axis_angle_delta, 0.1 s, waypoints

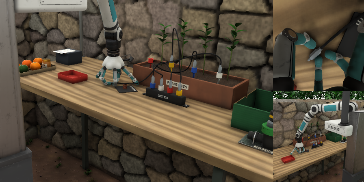R 597 312 0, 4 2 -100, -92 -39 -5, 29, tips 0 -22 132, 112 -36 130, 13 18 133, -13 19 132, -113 -37 129. Base. Camera -331 -832 476, 65 69 -33, 73 -68 4

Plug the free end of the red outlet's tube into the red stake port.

position: 0.0 -0.1 -0.1; gripper: 2.2; thumb: 0.0 0.4 0.0; index: -0.1 0.0 0.1; middle: -0.2 -0.2 0.0; ring: 0.2 -0.3 0.0; little: 0.0 0.0 -0.1
